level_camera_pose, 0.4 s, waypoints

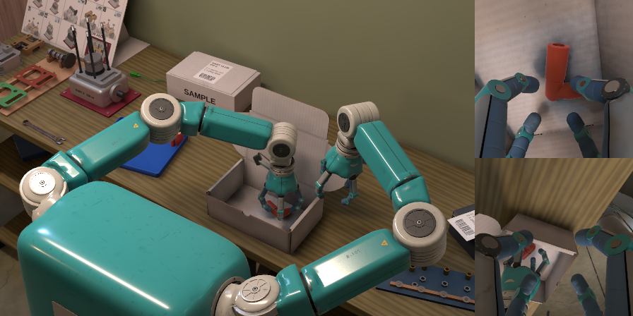R 206 1095 1186, -14 99 9, -85 -8 -52, 60, tips 0 -37 123, 37 0 123, 0 37 123, -37 0 123. L 92 1256 1291, 0 100 -2, 8 2 100, 47, tips 0 31 123, 29 0 123, 0 -29 123, -29 0 123. Base. Camera 1296, -1 64 76, 100 1 0
R552774546486599509415492448060t500500500i500500500m500500500r500500500 L523814573500600498508502600047t500500500i500500500m500500500r500500500 B500500500

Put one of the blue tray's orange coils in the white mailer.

R552774546486599509415492448059m500499499 L520793568500600498508502600046t500498500
